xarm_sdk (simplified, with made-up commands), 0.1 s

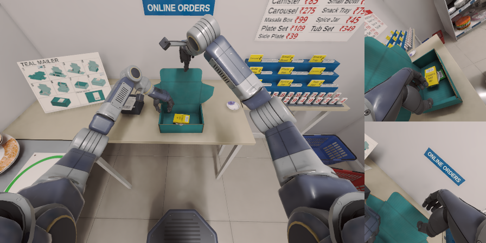R 676 -10 1184, 29 5 -95, 94 17 30, 37, tips 15 21 124, 21 73 126, 4 73 125, -13 74 122, -28 76 110. L 609 95 968, 0 0 -100, -18 98 0, 31, tips 15 -24 124, 21 -70 125, 4 -70 125, -13 -71 122, -27 -73 109. Base. Head 0 50. Camera 112 1 1470, 64 0 -77, 0 -100 0
right.set_servo_cartesian([676.0, -10.1, 1183.7, 162.6, 0.2, 100.5])
right.set_gripper_position(331)
right.move_thumb(15.0, 20.7, 124.2)
right.move_index(21.0, 73.4, 125.5)
right.move_middle(4.0, 72.8, 125.1)
right.move_ring(-12.6, 73.9, 122.0)
right.move_little(-27.8, 76.2, 109.6)
left.set_servo_cartesian([608.7, 94.8, 967.8, 179.9, 0.0, -169.4])
left.set_gripper_position(273)
left.move_thumb(15.2, -24.0, 124.1)
left.move_index(21.1, -70.1, 125.0)
left.move_middle(4.0, -69.7, 125.1)
left.move_ring(-12.7, -70.8, 121.7)
left.move_little(-27.3, -72.6, 109.4)
base.move(0.0, 0.0, 0.0)
head.move(-0.1, 50.1)

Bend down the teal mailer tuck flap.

right.set_servo_cartesian([686.0, -9.4, 1183.7, 162.1, 0.2, 100.6])
right.set_gripper_position(333)
right.move_thumb(15.2, 20.1, 124.2)
right.move_index(21.0, 73.7, 125.2)
right.move_middle(4.0, 72.7, 125.1)
right.move_ring(-12.6, 73.8, 122.0)
right.move_little(-27.9, 76.1, 109.6)
left.set_servo_cartesian([609.0, 94.9, 967.5, 179.9, 0.0, -169.4])
left.set_gripper_position(275)
left.move_thumb(15.3, -23.6, 124.1)
left.move_index(21.1, -70.2, 124.9)
left.move_middle(4.0, -69.6, 125.1)
left.move_ring(-12.8, -71.0, 121.8)
left.move_little(-27.3, -72.9, 109.4)
base.move(0.2, 0.1, 0.0)
